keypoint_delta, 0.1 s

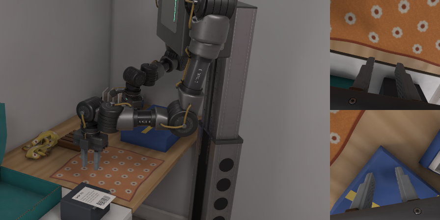R -107 702 1651, -6 100 8, -49 -10 87, 36. L -209 706 1245, 0 100 0, 93 0 -36, 36. Base. Camera 1560, 3 36 93, 100 -7 0

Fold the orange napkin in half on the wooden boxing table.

R504501458510498496486502478 L500500500500500500500500500 B500500500
